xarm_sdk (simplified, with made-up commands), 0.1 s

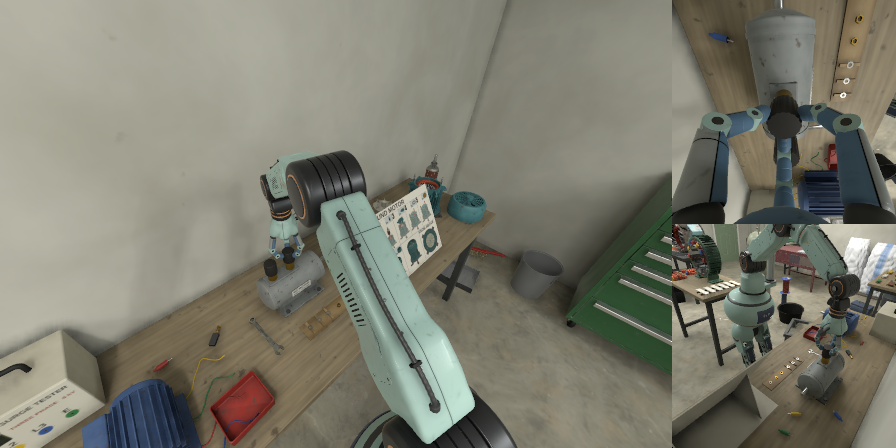R 599 -163 210, 0 0 -100, -84 55 0, 33, tips 0 -25 146, 21 13 146, -20 12 145. Base. Camera 31 151 826, 57 -54 -62, -69 -73 0
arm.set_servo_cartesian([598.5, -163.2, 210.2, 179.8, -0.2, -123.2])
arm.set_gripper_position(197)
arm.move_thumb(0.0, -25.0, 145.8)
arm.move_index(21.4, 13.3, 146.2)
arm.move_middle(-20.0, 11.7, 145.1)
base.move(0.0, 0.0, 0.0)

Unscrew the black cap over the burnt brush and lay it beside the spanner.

arm.set_servo_cartesian([598.0, -163.7, 212.9, 179.8, -0.3, -123.0])
arm.set_gripper_position(107)
arm.move_thumb(0.0, -4.6, 135.8)
arm.move_index(-4.1, -6.2, 129.7)
arm.move_middle(4.0, 0.7, 132.6)
base.move(0.0, 0.2, 0.0)
